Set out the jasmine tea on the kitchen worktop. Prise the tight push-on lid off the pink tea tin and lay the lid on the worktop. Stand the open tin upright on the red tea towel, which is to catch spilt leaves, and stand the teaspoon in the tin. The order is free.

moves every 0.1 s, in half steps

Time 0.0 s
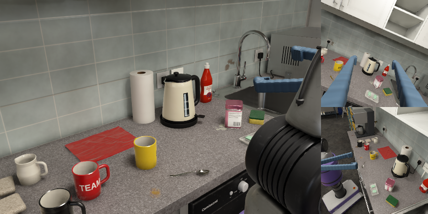C522 R589559468437510577573472563190e625446375

R500498500500500500460
R497500510499498492460
R495504521497494479460
R488510537495488463460
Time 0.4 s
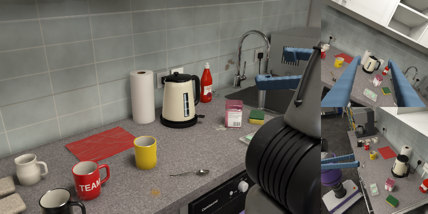C522 R588561471436518575567465566145e620443375

R487514549493484450460
R485516556494482445474
R485518556498480443500
R487522557500478445500
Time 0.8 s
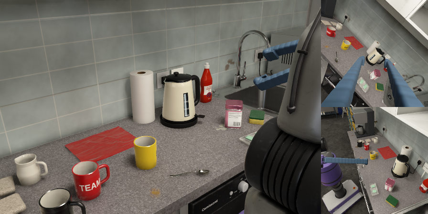C522 R585565483437547562536446576108e597435375

R489524557502476446500
R487526559504476446500
R485528558504474446500
R485530556504472448500
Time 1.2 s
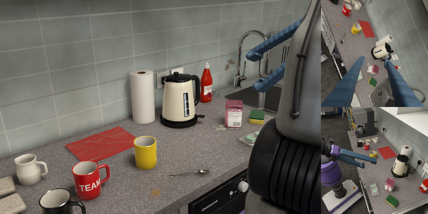C522 R582572496449570550494439579108e584432377

R487532557506468448500
R487536557508466449500
R487540559508464449500
R485542560508464447500
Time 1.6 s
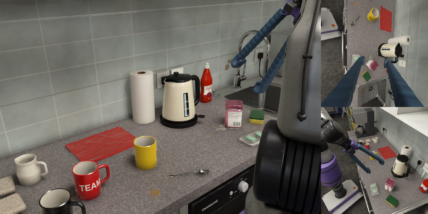C522 R580580509467585541450447569108e577432383

R485544560508462447500
R485548560508460447500
R488552563508458447500
R487548557507462453500
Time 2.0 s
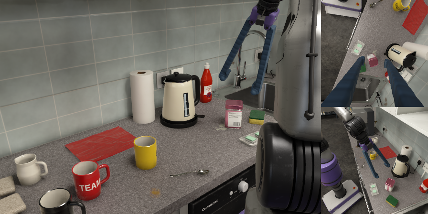C522 R577591523491592538415473545108e570435393

R487540547508468461500
R490538541506470462500
R493534535505474468500
R492528529504480474500
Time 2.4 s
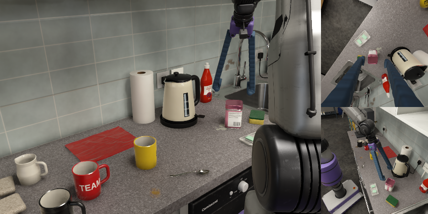C522 R575599532507591540403496525108e563438403

R498514514504490486500
R501502504503496496500
hold
hold
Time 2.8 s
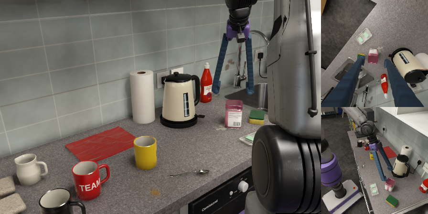C522 R575601534509591541402500522108e561439405

hold
R500498498
hold
R500496498
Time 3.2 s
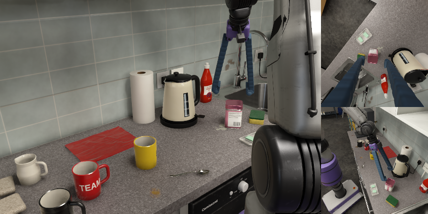C522 R575601533509591541402500522108e562439405

hold
R502498498
hold
hold
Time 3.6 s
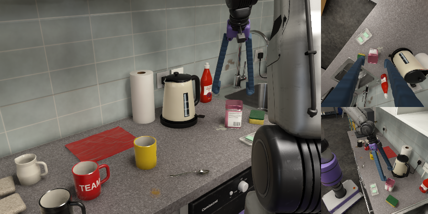C522 R575600533509591541402500522108e562439405

R506514503
R513534508500500500488
R517558519
R518572525
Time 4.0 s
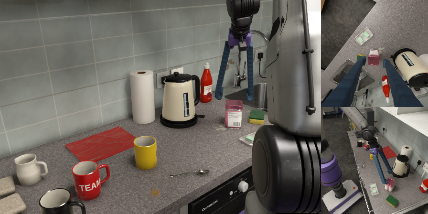C522 R578610536509591541402500522096e563441411

R516578531
R511574532
R508566529
R506556527
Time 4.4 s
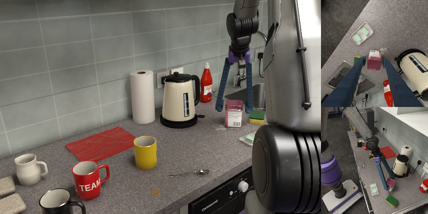C522 R580627543509591541402500522096e565450426

R505540521
R504526511
R503510505
R502502500
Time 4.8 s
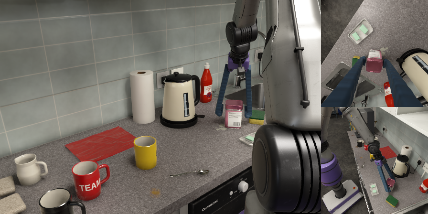C522 R581632546509591541402500522096e565454432

hold
R500498498500498500470
hold
hold
